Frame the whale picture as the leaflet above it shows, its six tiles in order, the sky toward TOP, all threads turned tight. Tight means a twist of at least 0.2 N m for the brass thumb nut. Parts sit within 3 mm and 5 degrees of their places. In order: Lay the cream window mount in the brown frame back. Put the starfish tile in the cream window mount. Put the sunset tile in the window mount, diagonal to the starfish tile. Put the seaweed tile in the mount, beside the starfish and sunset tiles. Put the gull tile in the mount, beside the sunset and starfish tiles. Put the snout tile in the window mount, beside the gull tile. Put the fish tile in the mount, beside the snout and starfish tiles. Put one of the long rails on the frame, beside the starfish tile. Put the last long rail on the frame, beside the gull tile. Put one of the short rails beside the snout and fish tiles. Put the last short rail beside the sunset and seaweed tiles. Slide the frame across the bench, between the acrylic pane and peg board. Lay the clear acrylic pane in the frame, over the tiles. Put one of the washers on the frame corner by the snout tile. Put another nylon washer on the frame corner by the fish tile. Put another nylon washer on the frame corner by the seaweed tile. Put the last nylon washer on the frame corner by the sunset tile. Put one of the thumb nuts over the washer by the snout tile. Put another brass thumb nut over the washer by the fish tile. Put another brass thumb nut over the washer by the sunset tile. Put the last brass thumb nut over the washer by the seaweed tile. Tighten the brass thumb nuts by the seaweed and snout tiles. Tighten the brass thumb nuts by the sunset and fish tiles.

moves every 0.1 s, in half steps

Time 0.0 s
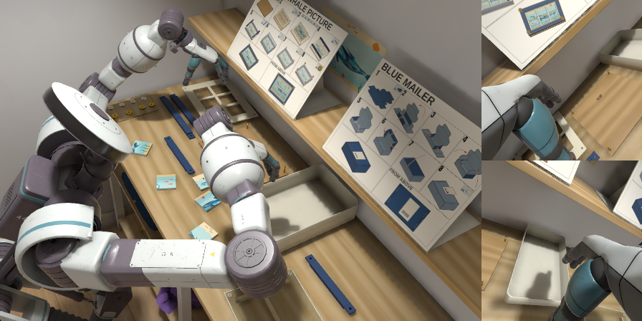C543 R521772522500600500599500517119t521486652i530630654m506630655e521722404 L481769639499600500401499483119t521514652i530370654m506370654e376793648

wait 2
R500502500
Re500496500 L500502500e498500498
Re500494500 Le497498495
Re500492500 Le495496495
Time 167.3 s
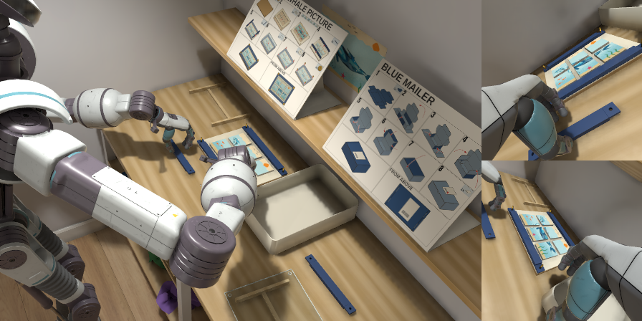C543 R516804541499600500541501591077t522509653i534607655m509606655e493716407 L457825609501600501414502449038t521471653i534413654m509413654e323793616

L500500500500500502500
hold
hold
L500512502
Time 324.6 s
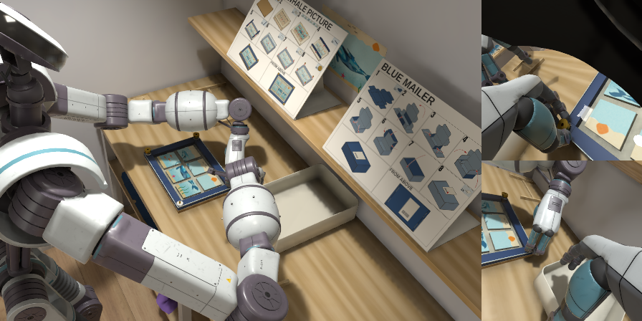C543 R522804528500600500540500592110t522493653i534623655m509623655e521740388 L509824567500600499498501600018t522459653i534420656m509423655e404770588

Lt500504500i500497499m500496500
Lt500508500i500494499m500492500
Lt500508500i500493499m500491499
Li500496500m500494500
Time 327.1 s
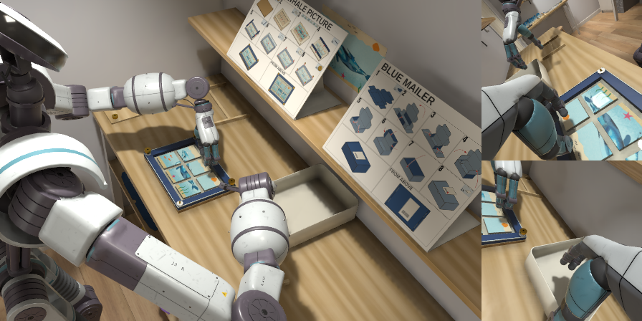C543 R531804514500600501540499592110t522493653i534623655m509623655e519734374 L482816588499600500448500586038t521471653i534413655m509413654e363770599

R500502500498500500500 L397510578500444500500
L397508578500444500500
L398508576500444500500
L398508576500446500500
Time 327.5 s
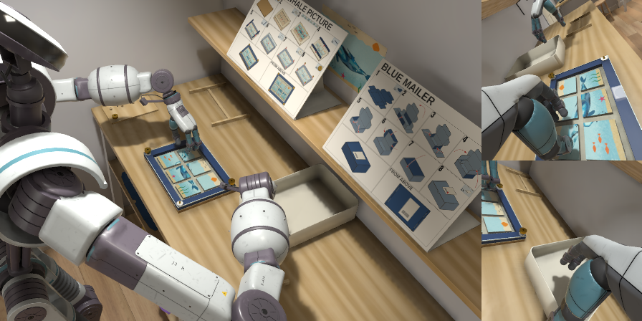C543 R531804514500600500540500592110t522493653i534623655m509623655e519734375 L460817605499600500418499557038t521471653i534413655m509413654e332763601

L402508572500448500500
L409508569500450500500
L414508564500452500500
L416508563502454500500e417438490
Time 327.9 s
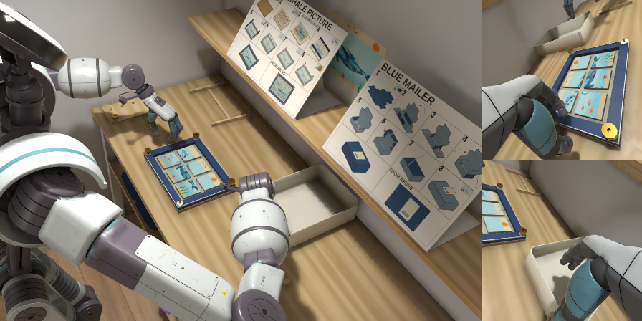C543 R531804514500600500540500592110t522493653i534623655m509623655e519734375 L440819620499600499403500523038t521471653i534413655m509413654e309750599

L418506561502454500500e425478467
L411508568500450500500e430524435
L398514574500446502500e432536423
L395506579502444502500e439524429
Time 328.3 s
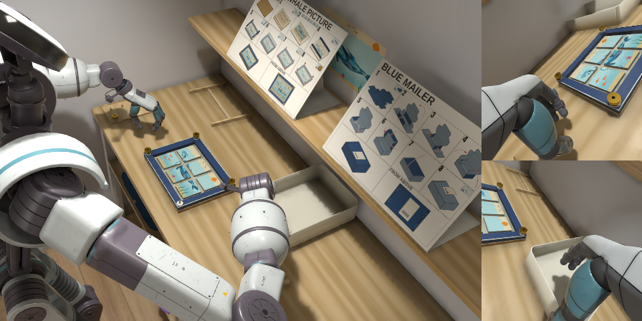C543 R532804514500600500540500592110t522493653i534623655m509623655e519735375 L421820634500600499401500486038t521471653i534413655m509413654e293750588

L395510577502444502500
L397512578502444502500
L400512576502444502500
L404510571502448502500
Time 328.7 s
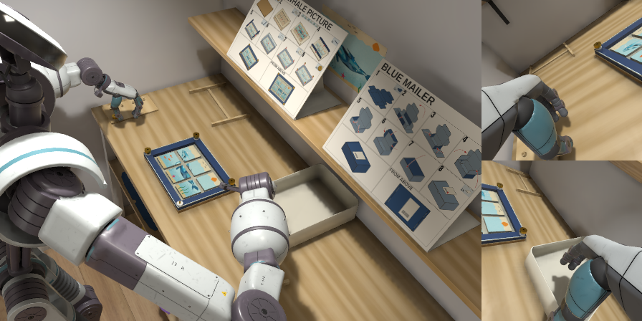C543 R531804514500600500540500592110t522493653i534623655m509623655e519734375 L402821649500600499412500452038t521471653i534413655m509413654e284755575

L416510561502454502500
L437508546502464502500
L460508530502478502500
L483506513502490502500
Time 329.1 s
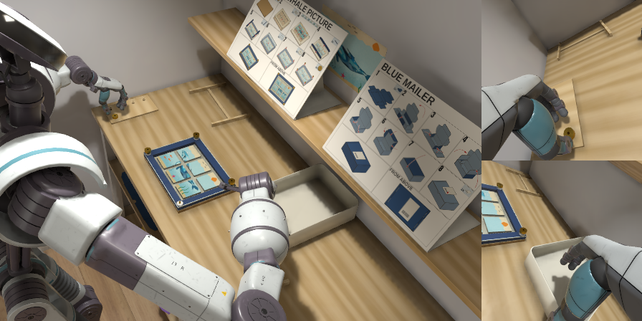C543 R531804514500600500540500592110t522493653i534623655m509623655e519734375 L385823661500600499431500427038t521471653i534413655m509413654e282760568

hold
hold
hold
L500500498
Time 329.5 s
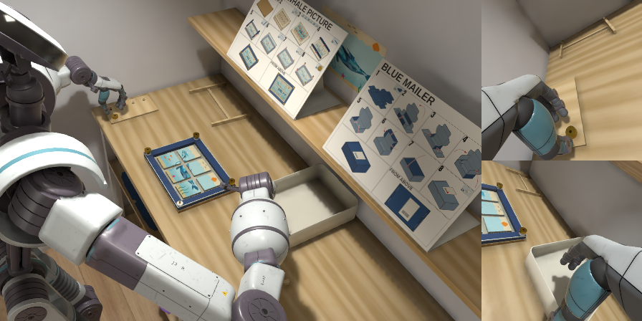C543 R531804514500600500540500592110t522493653i534623655m509623655e519734375 L385823661499600500432499426038t521471653i534413655m509413654e282760568

hold
hold
hold
L500512498
L500524498
